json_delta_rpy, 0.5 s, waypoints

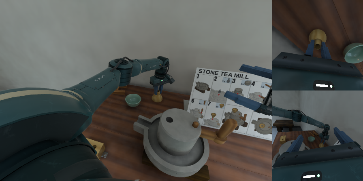R 507 29 351, 2 100 0, 92 -2 39, 105. L 627 352 62, 1 -1 -100, -91 41 -1, 23. Base. Head 42 38. Camera 93 58 540, 58 53 -62, 68 -74 0

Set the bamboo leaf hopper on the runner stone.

{"right": {"position": {"x": -0.3, "y": -0.1, "z": 0.1}, "rotation": {"roll": 0.0, "pitch": -0.1, "yaw": 0.0}, "grip": 0.91}, "left": {"position": {"x": -40.3, "y": -64.1, "z": 138.7}, "rotation": {"roll": -31.7, "pitch": 0.5, "yaw": 0.0}, "grip": 0.13}}
